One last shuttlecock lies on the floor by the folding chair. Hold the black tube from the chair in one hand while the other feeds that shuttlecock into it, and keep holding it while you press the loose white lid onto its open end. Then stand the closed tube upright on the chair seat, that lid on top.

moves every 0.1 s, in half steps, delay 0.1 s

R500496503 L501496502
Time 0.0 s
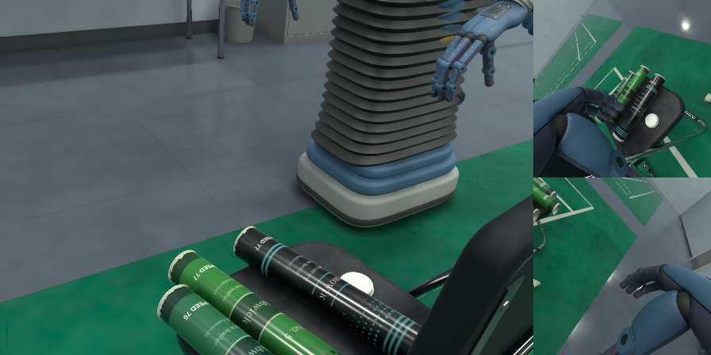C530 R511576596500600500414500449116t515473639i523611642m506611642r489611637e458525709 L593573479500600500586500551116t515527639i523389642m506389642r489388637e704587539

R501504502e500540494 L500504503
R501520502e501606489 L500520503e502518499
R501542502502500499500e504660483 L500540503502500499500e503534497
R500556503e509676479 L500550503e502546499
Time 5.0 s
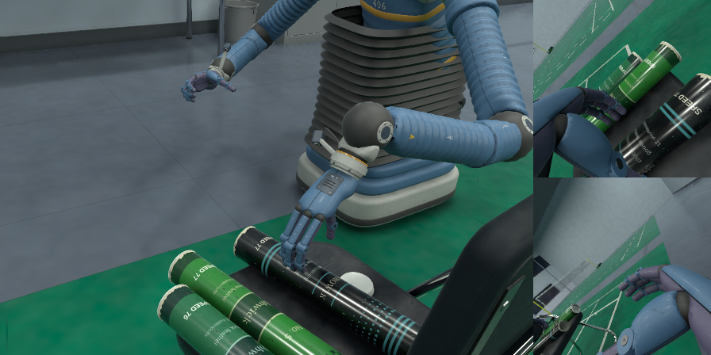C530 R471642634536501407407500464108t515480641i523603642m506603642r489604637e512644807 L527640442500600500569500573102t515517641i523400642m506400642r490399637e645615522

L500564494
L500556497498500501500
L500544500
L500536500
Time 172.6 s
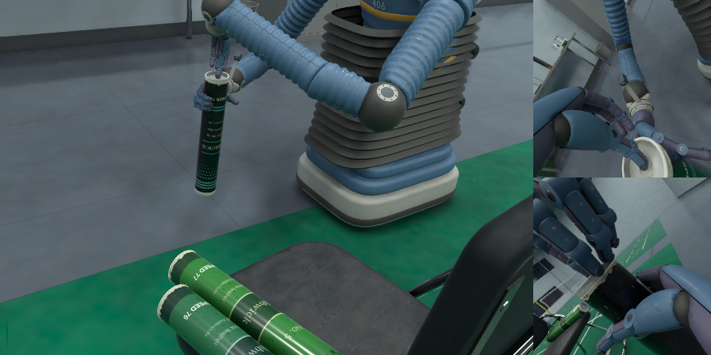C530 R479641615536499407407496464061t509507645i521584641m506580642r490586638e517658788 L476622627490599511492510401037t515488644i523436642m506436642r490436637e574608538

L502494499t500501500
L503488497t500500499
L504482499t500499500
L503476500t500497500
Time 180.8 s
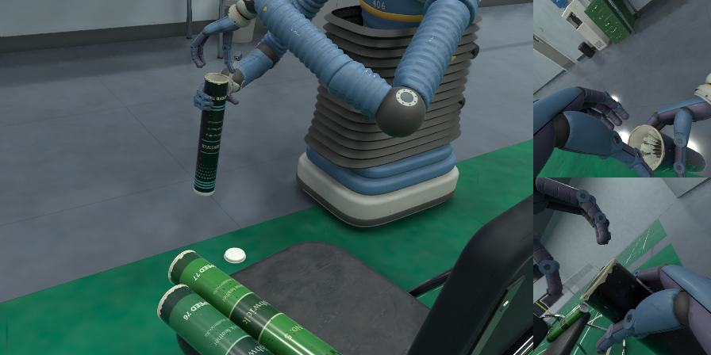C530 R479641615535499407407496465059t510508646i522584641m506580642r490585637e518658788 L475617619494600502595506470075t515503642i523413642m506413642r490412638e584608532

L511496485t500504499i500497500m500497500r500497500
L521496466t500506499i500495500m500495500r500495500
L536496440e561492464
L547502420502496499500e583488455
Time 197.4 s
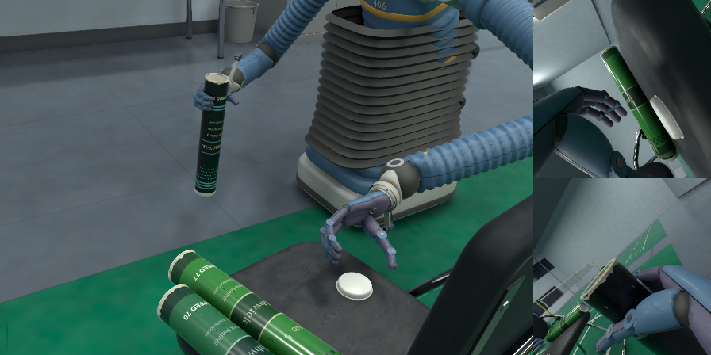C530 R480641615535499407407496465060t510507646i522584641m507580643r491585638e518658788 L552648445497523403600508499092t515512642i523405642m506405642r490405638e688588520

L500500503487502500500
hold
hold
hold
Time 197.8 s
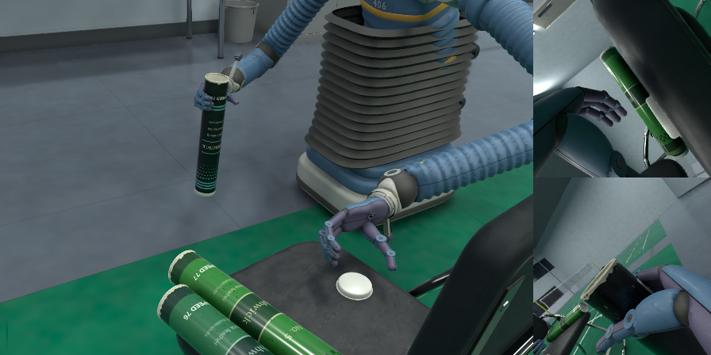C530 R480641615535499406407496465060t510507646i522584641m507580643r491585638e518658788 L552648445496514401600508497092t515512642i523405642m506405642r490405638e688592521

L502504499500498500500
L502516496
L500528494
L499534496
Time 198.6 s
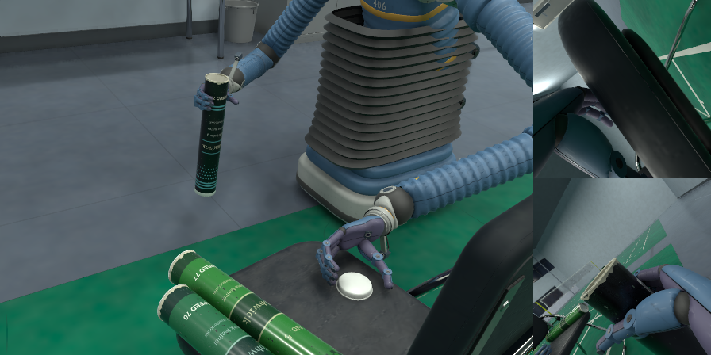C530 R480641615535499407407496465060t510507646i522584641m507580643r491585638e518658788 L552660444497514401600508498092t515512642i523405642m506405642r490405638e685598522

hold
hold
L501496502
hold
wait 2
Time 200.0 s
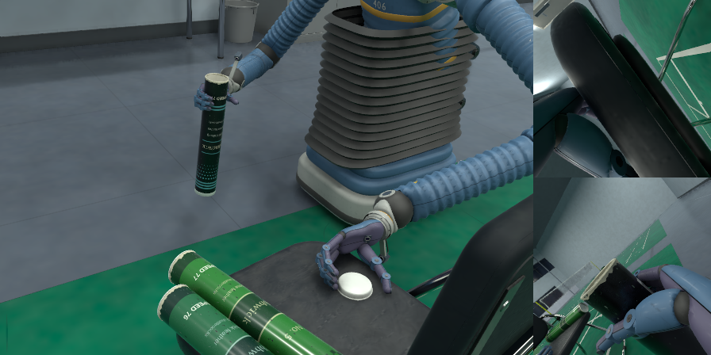C530 R480641615535499406407496465060t510507646i522584641m507580642r490585638e518659788 L552661444497514401600508498087t515511642i524411642m506405642r490405638e685600522

Li501504501
Lt500498501i501504501
Lt500498499
Lt500498500i501504501
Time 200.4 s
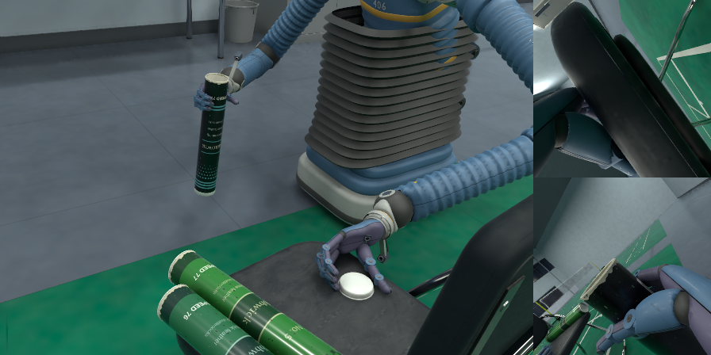C530 R480641615535499406407496465060t510507646i522584641m507580642r490585638e518659788 L552661444497514401600508498083t515509644i526415643m506405642r490405638e685600522

hold
Lt500497499i500503500
Lt500498499
Lt500498499i500502500
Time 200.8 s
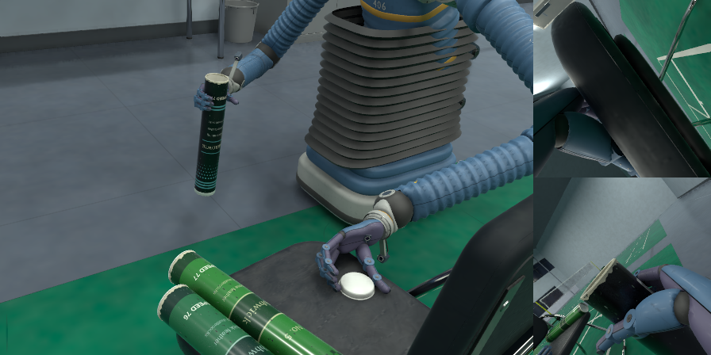C530 R480641615535499406407496465060t510507646i522584641m507580642r490585638e518659788 L552661444497514401600508498081t515507643i526417643m506405642r490405638e685600522

Lt501495500
hold
Lt501493501
Lt501492501
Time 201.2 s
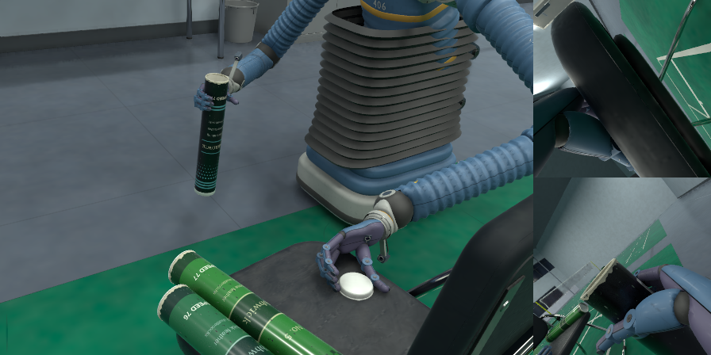C530 R480641615535499407407496465060t510507646i522584641m507580642r490585638e518659788 L552661444497514401600508498080t516505642i526416644m506405642r490405638e685600522

Lt501492501
L498494501t501492501
L498490501t501492501
L498476501
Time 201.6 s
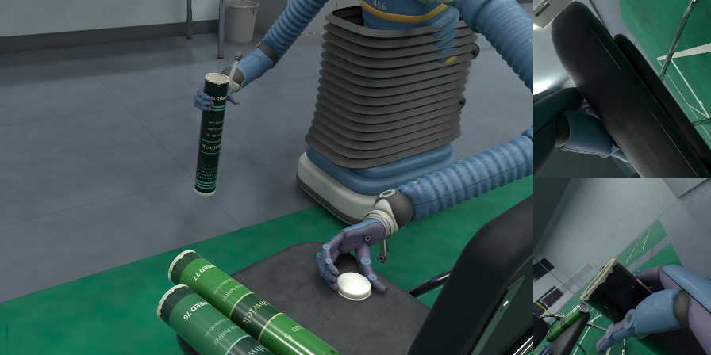C530 R480641615535499406407496465060t510507646i522584641m507580642r490585638e518659788 L552661444497514401600508498076t516500643i526412644m506405642r490405638e685600522

L500458500
Rt500517501 L501434502
L501420502
L500426500
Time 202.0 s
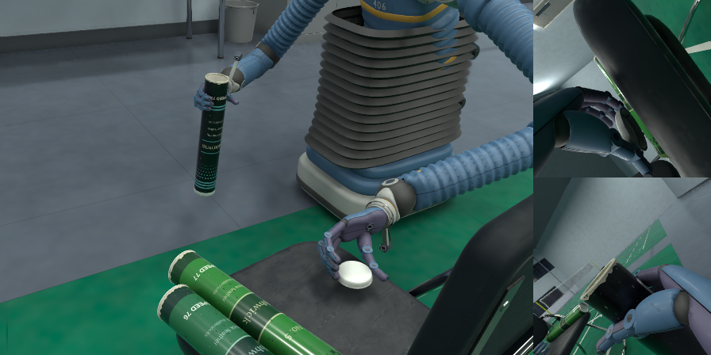C530 R480641615535499406407496465060t509507646i522584641m507580642r490585638e518659788 L552651444497514401600508498075t516498643i527411644m506405642r490405638e687595521

L500446500
L501472502
L500486503
hold
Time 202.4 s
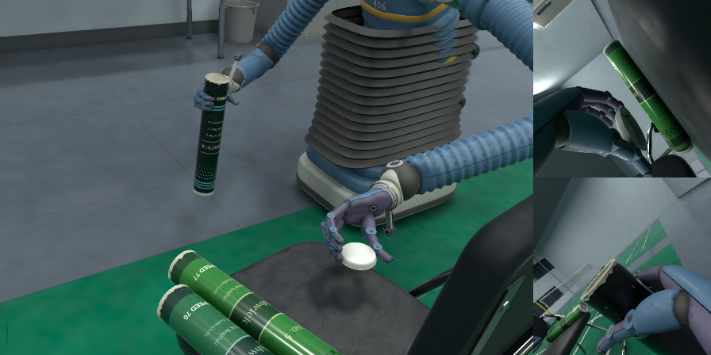C530 R480641615535499406407496465060t509507645i522584641m507580642r490585638e518659788 L552643444497514401600508498075t516498643i527411644m506405642r490405638e689588520

Rt503517501
L500494503
L495486515506498500500
L488476532514498501500
L477462554524496503500
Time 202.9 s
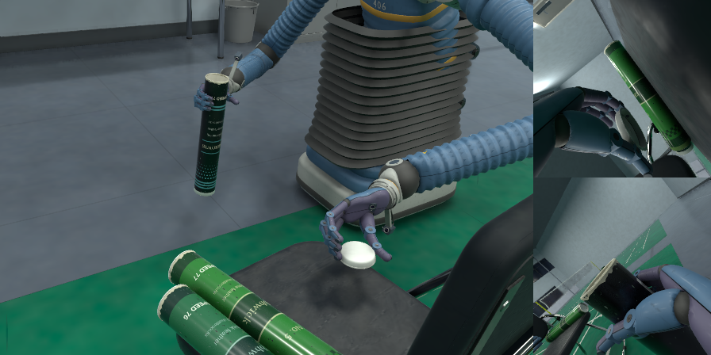C530 R480641615535499406407496465061t510506645i522584641m507580642r490585638e518659788 L552642445497515401600508499075t516498643i527411644m506405642r490405638e689588520

L467452573535492504500e487484490
L462448585548490506500e480484489
L461450586553490507500e477490488
L461454586556492507500
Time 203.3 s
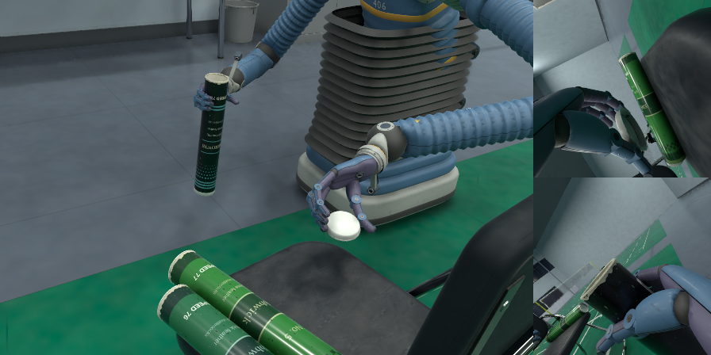C530 R480641615535499406407496465061t510506645i522584641m507580642r490585638e518658788 L545635459501539408599511506075t516498643i527411644m506405642r490404638e687584518

L461454586558490506500
L462450588556490507500
L459452590553490507500
R501496502499500496500 L457456595551490507500
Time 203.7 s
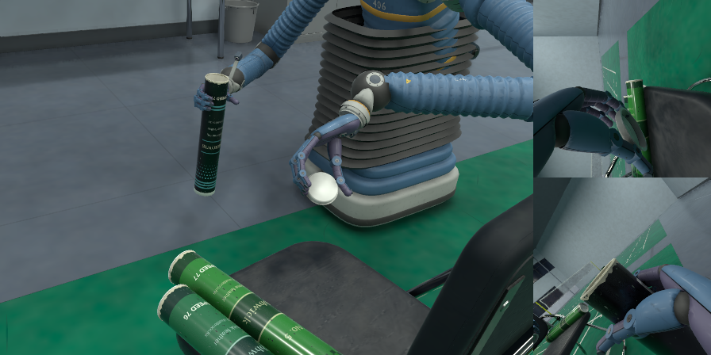C530 R480641615535499406407496465061t510506645i522584641m507580642r490585638e518658788 L537627479504573432598511518075t516498643i527411644m506405642r490404638e681584516

R504496502499500493500 L457456597549492505500
R507494499498500491500 L457456597549492505500e439530494
R507494499497500490500 L457456597549490505500e435530495
R506496500498500491500 L457460597551490507500
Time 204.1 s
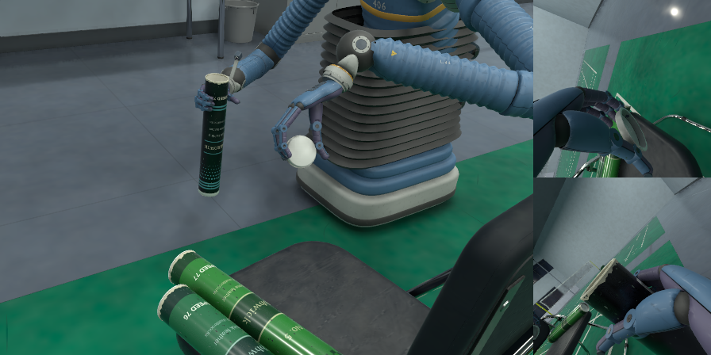C530 R480641615535497407406500465061t510506645i522584641m507580642r490585638e519659788 L527620501504593463596507528074t516498643i527411644m506405642r490404638e669590514

R503496500498500494500 L457462597549490508500
L460468595549490514500
L461480596548490519500
L464492597546486526500
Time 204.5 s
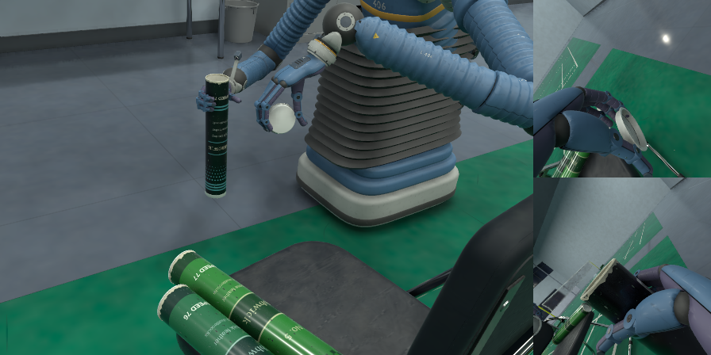C530 R481640614535493407407504465061t510506645i522584641m507580642r490585638e520660787 L518613524498600499593502536074t516498643i527411644m506405642r490404638e657597514

L464498597546484529500
L467502597547484531500e503562529
L467502597547486533500
L466504598547486533500
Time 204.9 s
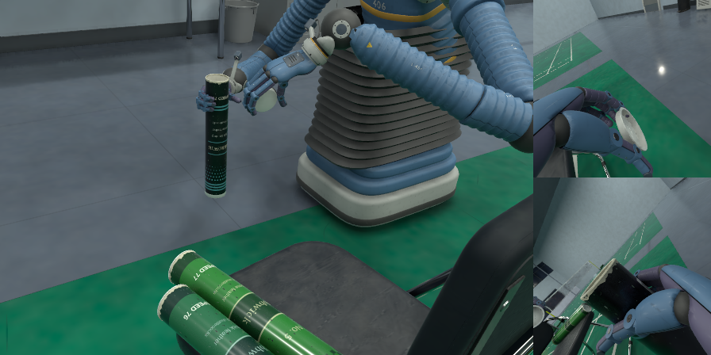C530 R481640614535493407407504465061t510506645i522584641m507580642r490585638e520660787 L508612546476592531588507548074t516498643i527411644m506405642r490404638e656609519

L467506600546484532500
L465508601546484532500
R500496503 L465508601546484532500
L465510604546484532500
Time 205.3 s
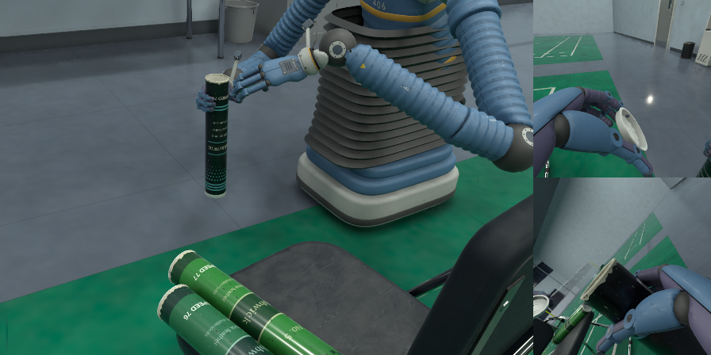C530 R481640614535493407407504465061t510506645i522584641m507580642r490585638e520660787 L499613568451568555580509560074t516498643i527411644m506405642r490404638e655629531

L464510605547484533500
L464510602546484532500e474628648
L462510601544484530500e480598633
L462510603544484530500e480582630
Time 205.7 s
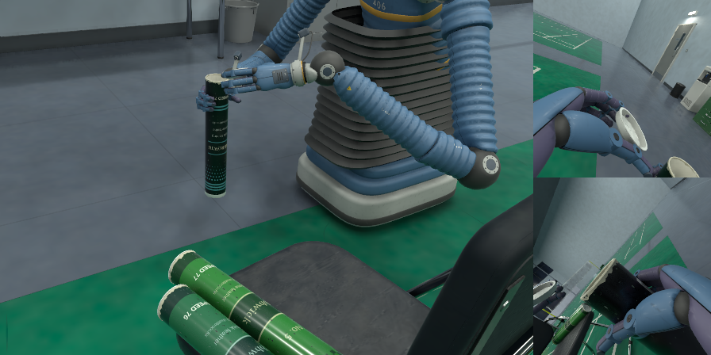C530 R481640615535493407407504465061t510506645i522584641m507580642r490585638e520660787 L490613590432533566570504571074t516498643i527411644m506405642r490404638e650657559

L462514606543486529500e477578646
L459520603535488525500e470576668
R502496499 L459522593528490521500e467566676
L466528568519492513500e479540629
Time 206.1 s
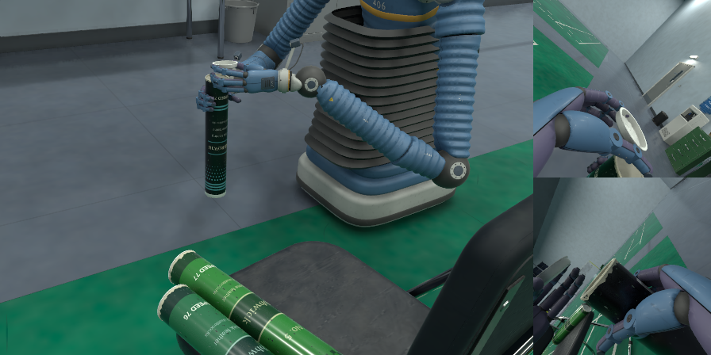C530 R481640615535493407407504465061t510506645i522584641m507580642r490585638e520660787 L481615612422498563563496578074t516498643i527411644m506405642r490404638e644674589

L478534545511496507500
L490528522505498503500
L498522507
L502512499
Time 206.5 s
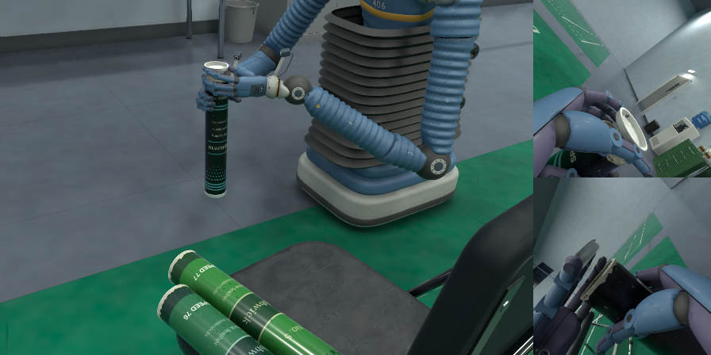C530 R481640615535493407407504465061t510506645i522584641m507580642r490585638e520660787 L475621623420487559560492579074t516498643i527411644m506405642r490404638e641680609

hold
L502496499
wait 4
L503496497
hold
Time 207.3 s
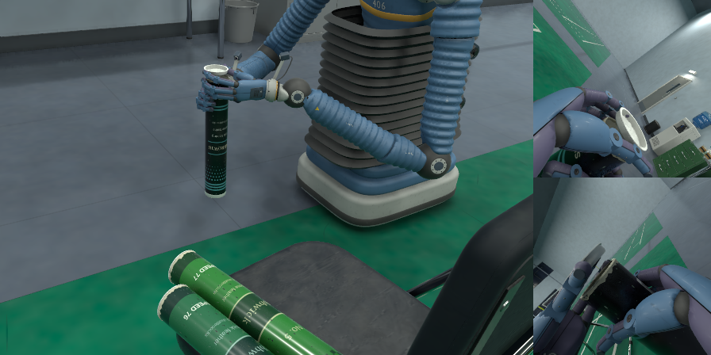C530 R481640615535493407407504465061t510506645i522584641m507580642r490585638e520660787 L475623623420487559560492579074t516498643i527411644m506405642r490404638e642680610

hold
hold
Lt501495501m500493500r500493500
hold
Lm500493500r500493499
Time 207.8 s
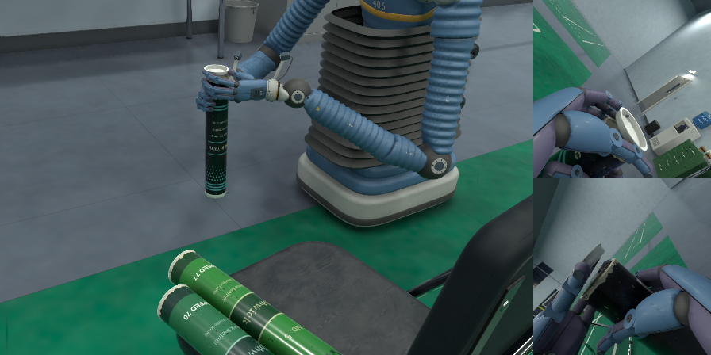C530 R481640615535493407407504465061t510506645i522584641m507580642r490585638e520660787 L475623622420487559560492579075t516498643i527411644m506403642r490403638e642680610

Lt500495501m500495500r500495500
Lm500496500r500496500
hold
hold
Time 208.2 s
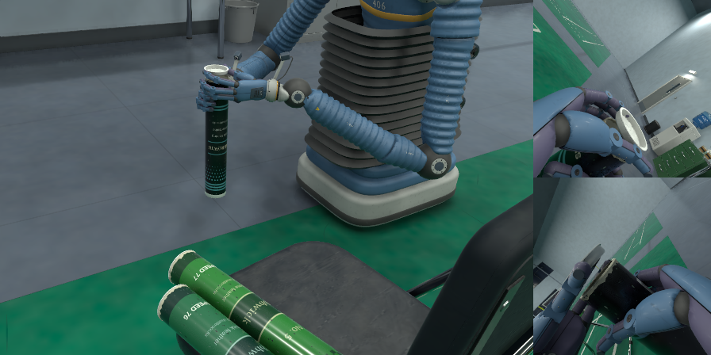C530 R481640615535493407407504465061t510506645i522584641m507580642r490585638e520660787 L475623622420487559560492579079t516497643i527411644m506395642r490394638e642680610

hold
Lt500497499
Lt500501500i500502500
hold
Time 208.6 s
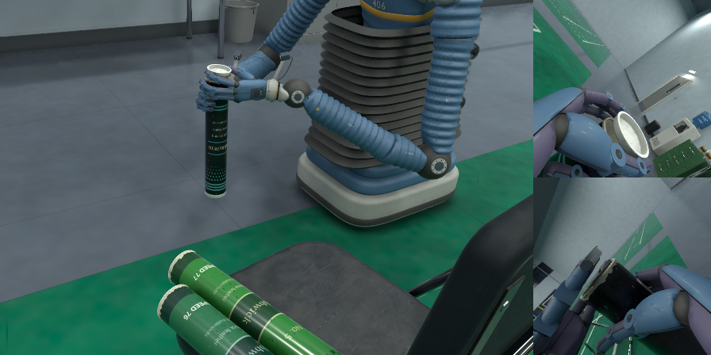C530 R481640615535493407407504465061t510506645i522584641m507580642r490585638e520660787 L475623622420487559560492579070t517492645i526419644m506394642r490394637e642680610

hold
Rt502516501i498484498m500497499r501497500 Lt500495500
Rt502513501i499486499m500498500 Lt500495502i499506500
Rt502510501i499487499r501498500 Lt500496502
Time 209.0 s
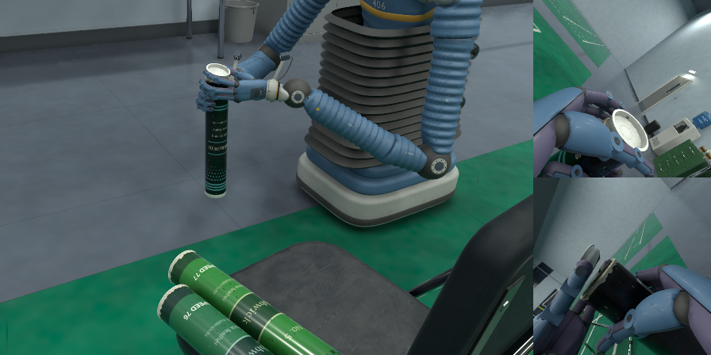C530 R481640615535493407407504465061t510506645i522584641m507580642r490585638e520660787 L475623622420487559560492579078t516497646i527414644m506394642r490394637e642680610

Rt502509501i499488499m500499499
Rt501508501i499489499m500499499
Rt501508501r500499499 Lt500498500
Rt501507501i499490500
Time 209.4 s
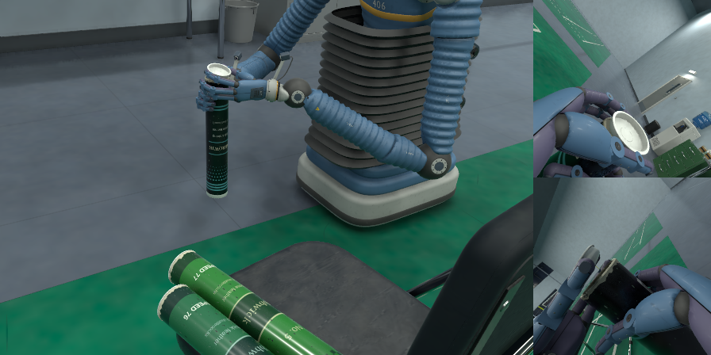C530 R481640615535493407407504465064t510504644i521584641m507580642r491585638e520660787 L475623622420487559560492579074t516495647i526418644m506394642r490394637e642680610

Rm500499500
Rm501500500r500499500
Ri500490499
Rt500507501
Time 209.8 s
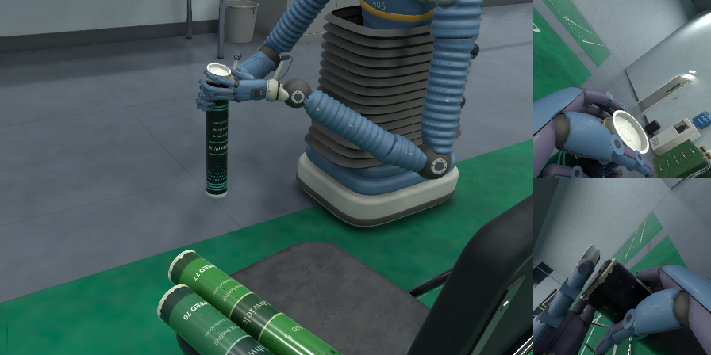C530 R481640615535493407407504465065t510503644i521585642m507581642r490586637e520660787 L475623622420487559560492579076t516496647i526417644m506394642r490394637e642680610

Rm499499500r500499500 L502498499
Rt500508501 L503500500
L506502500503500500500
L506502500
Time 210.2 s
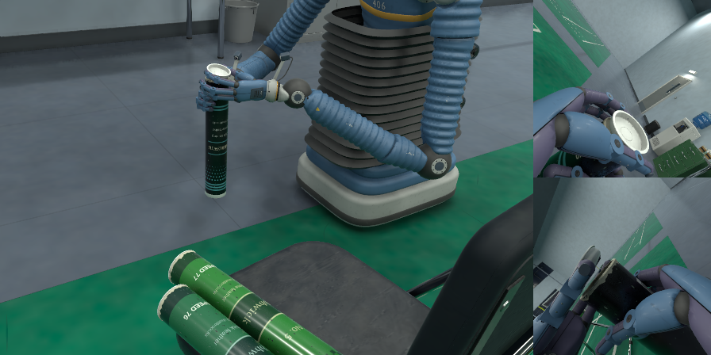C530 R481640615535493407407504465065t509503644i522584642m506581642r490586638e520660787 L475623622420487559560492579075t516496647i526417644m506394642r490394637e643680610

L504502499
L503500500502500499500
hold
hold
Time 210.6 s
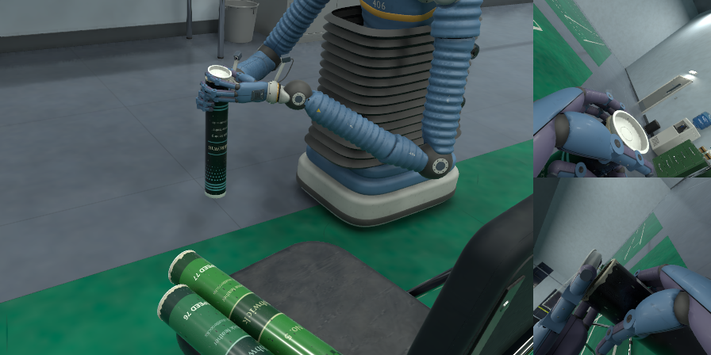C530 R481640615535493407407504465065t509503644i522584642m506581642r490586638e520660787 L476624622420486559560490579076t516496647i526417644m506394642r490394637e644680611

hold
Rt502508501i499491499 L502496499497500497500
L502496499495500494500
L499494498491500489500
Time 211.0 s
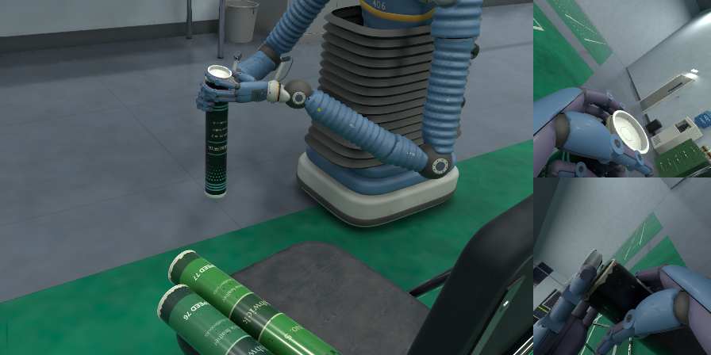C530 R481640615535493407407504465065t510502644i522584641m506581642r490586638e520660787 L476624622420488559560490579076t516496647i526417644m506394642r490394637e643680611

L496494498487502488500
L496494498485502486500
L497496500487500485500e483492465
L498496501490500488500
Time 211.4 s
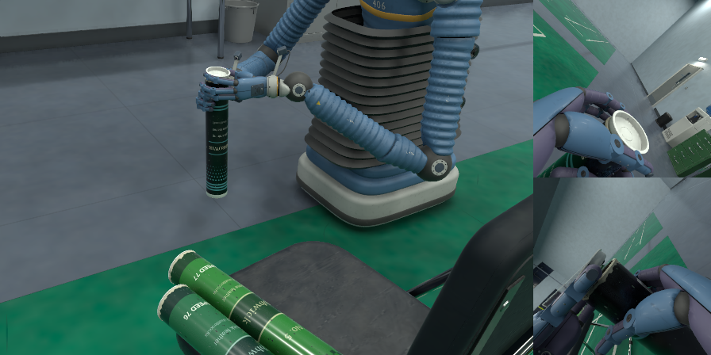C530 R481640614535493407407504465066t510502644i521584641m506581642r490586638e520660787 L475625622420501560559491580076t516496647i526417644m506394642r490394637e641679605

L499496498492500491500
hold
Rt501510502m500499499
hold
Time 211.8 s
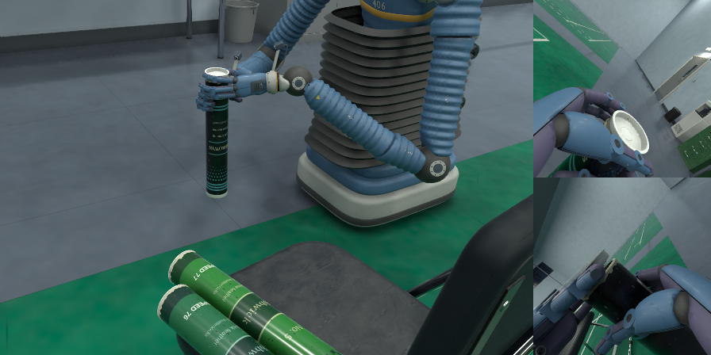C530 R481640615535493407407504465065t510503644i521585641m506581642r490586638e520660787 L475625622420508559559491580076t516496647i526417644m506394642r490394637e638678600

hold
L502498499496500498500
L502500499495500497500
L502500499497500497500
L503498500499500498500
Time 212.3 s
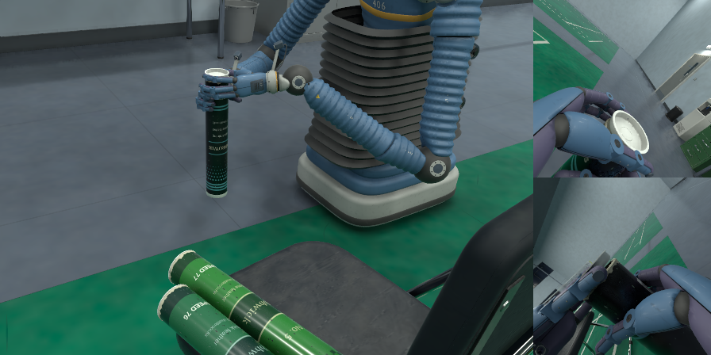C530 R481640615535493407407504465064t510504644i521585641m506581642r490586638e520660787 L474625622420511559559492581076t516496647i526417644m506394642r490394637e638677599

hold
hold
L502498499
L500500500503500500500
L500500500
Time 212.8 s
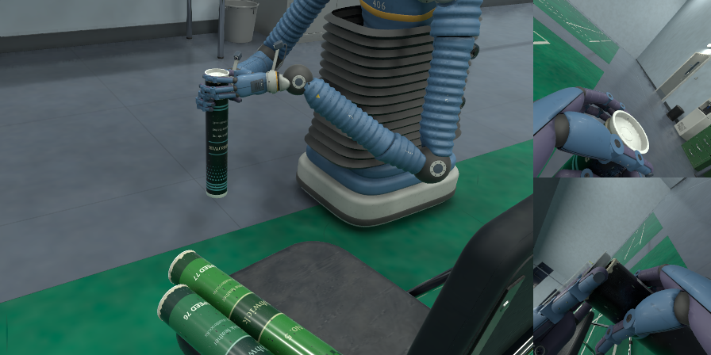C530 R481640615535493407407504465064t510504644i521585641m506581642r490586638e520660787 L475626622420512559559492581076t516496647i526417644m506394642r490394637e638677599

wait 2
Lt500498500i500502500
Lt499500500i500500501
Lt500501500i500499500m500499500r500499500
Rt500508501i500490500 Lt500502498
Li500499499m500499500r500499500
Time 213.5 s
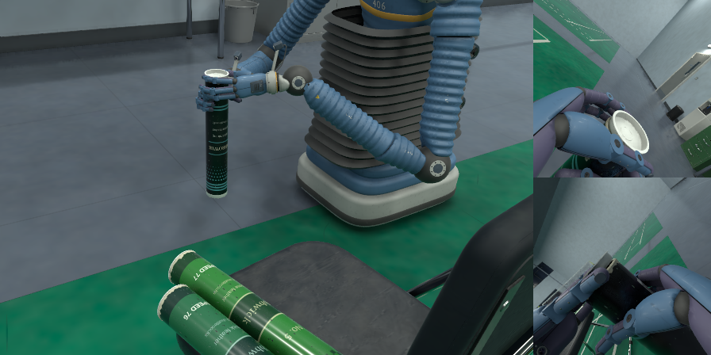C530 R481640615535493407407504465064t510504644i521585641m506581642r490586638e520660787 L474626622420511559559491581077t515497647i526416645m506394642r490393638e638677600

Lt500501498
Lt500500498m500501500r500501500
Lt500502496m500502500r500502500
Lt500507497i498498499m500503500r500503500
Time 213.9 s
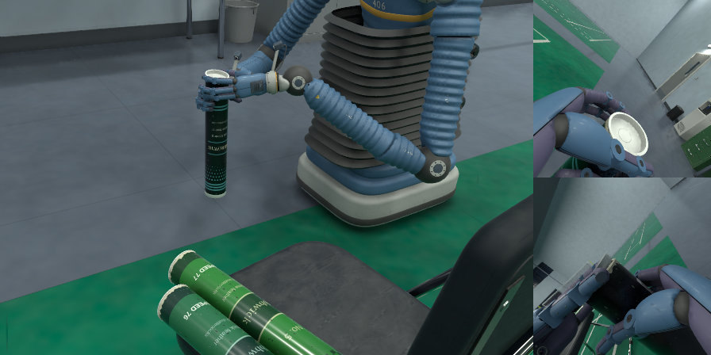C530 R481640615535493407407504465064t509504644i522585642m506581642r490586638e520660787 L474626622420511559559491581079t516498646i527414644m506393642r490393638e638677600

Lt500509499i497496499m500503500r500503500
Lt500509499i498493499m500503500r500503500
Li499492499m500503500r500503500
L504496499t500504499m500503500
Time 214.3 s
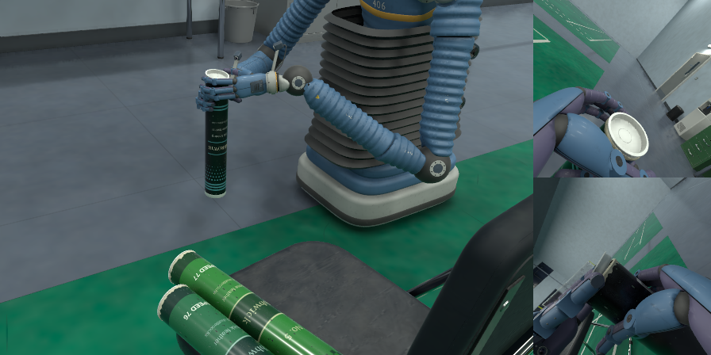C530 R481640615535493407407504465064t509504644i522585642m506581642r490586638e520660787 L474626622420511559559491581089t515508642i524410643m506397642r490396637e638677600

Li499498500m500503501r500502500
L506496498m500503500r500503500
Lm500503500r500503500
Lm500503500r500503500
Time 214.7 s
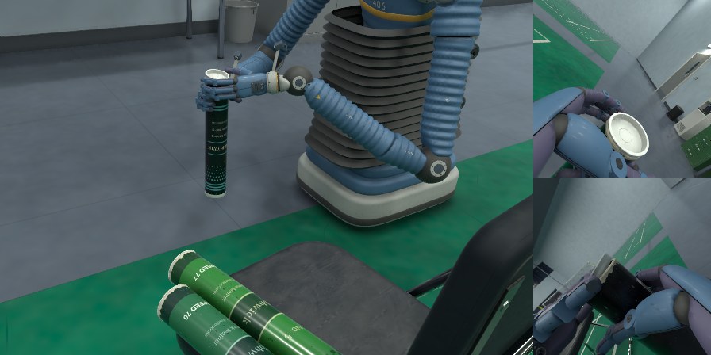C530 R481640615535493407407504465064t509504644i522585642m506581642r490586638e520660787 L475626622420511559559491581093t515511641i523405642m506401642r490400637e638677599

Lm500503500r500503500
Lr500503500
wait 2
L500490497499502498500
L497478497496502498500
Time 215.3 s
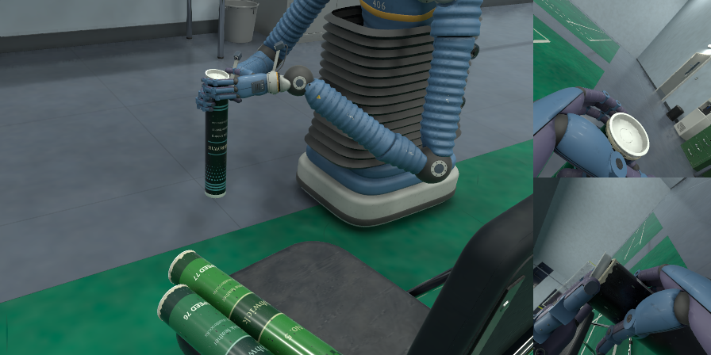C530 R481640615535493407407504465064t509504644i522585642m506581642r490586638e520660787 L475626622420511559559491581092t515512641i523405643m506405642r490404637e639677599

L496454498492506499500
L494434500485512497500e454466413
Rt502509501i500490499r499499499 L497430497473520497500
L502440493466528495500
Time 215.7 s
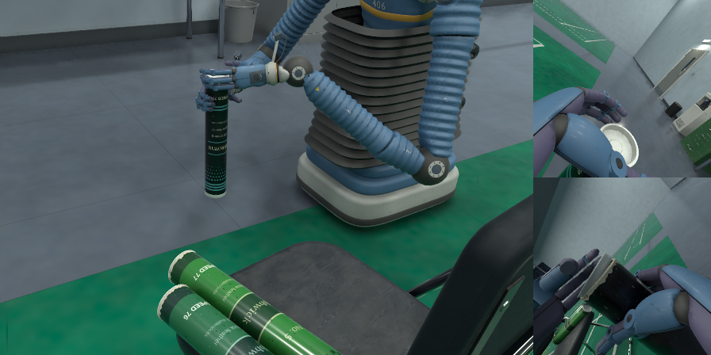C530 R481640615535493407407504465064t509504644i522585642m506581642r490586638e520660787 L474618621423516562562496578092t515512641i523405643m506405642r490404637e632674589

R501498502 L506462495461534494500
L508478493457536492500
L508488493454538492500
L508488493454538492500
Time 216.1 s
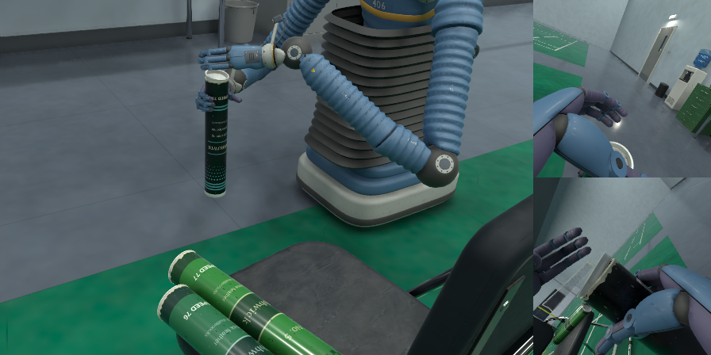C530 R481640615535493407407504465065t510503644i522585641m506581642r490587637e520660787 L475611621440538570578512561092t515512641i523405643m506405642r490404637e625654557

L509490495454538492500
L510490497454538492500
L509490498454538492500
L507490499452538491500
